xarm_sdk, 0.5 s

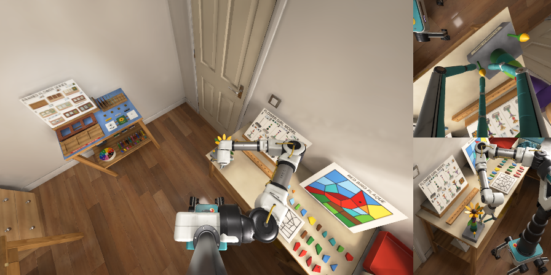R 433 -140 104, 27 -14 -95, 87 -40 30, 33, tips 0 -23 199, 20 12 199, -19 12 199. Base. Camera 52 -6 1153, 49 1 -87, 2 -100 0
arm.set_servo_cartesian([433.3, -140.3, 103.8, 162.5, 1.0, 64.9])
arm.set_gripper_position(162)
arm.move_thumb(0.0, -23.0, 199.0)
arm.move_index(20.0, 12.0, 199.2)
arm.move_middle(-19.5, 12.0, 199.0)
base.move(0.0, 0.0, 0.0)

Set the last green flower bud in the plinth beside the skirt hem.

arm.set_servo_cartesian([432.3, -139.3, 106.8, 162.5, 1.0, 64.9])
arm.set_gripper_position(191)
arm.move_thumb(0.0, -26.1, 199.2)
arm.move_index(22.2, 13.3, 199.6)
arm.move_middle(-21.7, 12.8, 199.4)
base.move(-0.1, 0.0, 0.0)
